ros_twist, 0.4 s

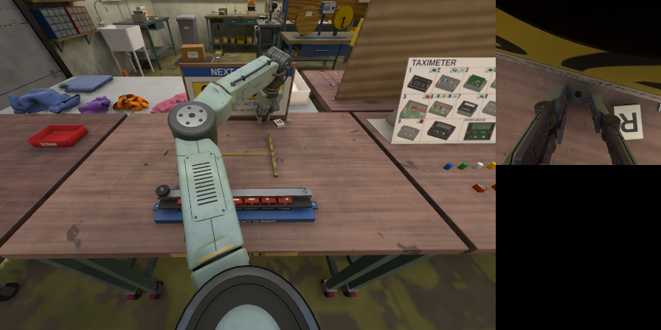R 924 -71 37, 32 9 -94, 27 -96 0, 29. Base. Head 0 45. Camera 238 0 420, 71 0 -71, 0 -100 0

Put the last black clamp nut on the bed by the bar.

twist: {linear: {x: -0.117, y: -0.020, z: 0.223}, angular: {x: 0.00, y: 0.00, z: 0.00}}
gripper: {position: 0.021}
cmd_vel: {linear: {x: 0.000, y: 0.000}, angular: {z: 0.000}}
head: {pan: 0.00, tilt: 0.00}
